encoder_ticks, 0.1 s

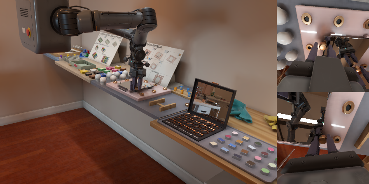R joints 97 27 -121 95 -61 4 -43, 489 -163 61, 0 0 -100, 35 -94 0, 27. L joints 88 -8 -118 39 -70 19 136, 605 19 69, 0 0 -100, -9 -100 0, 34. Torso joints 498. Base. Camera -419 -1295 543, 59 73 -33, 79 -62 5
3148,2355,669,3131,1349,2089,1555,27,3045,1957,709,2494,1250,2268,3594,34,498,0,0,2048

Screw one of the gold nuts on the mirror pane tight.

3144,2355,667,3133,1354,2080,1557,21,3033,1949,702,2477,1257,2269,3589,20,498,0,0,2048
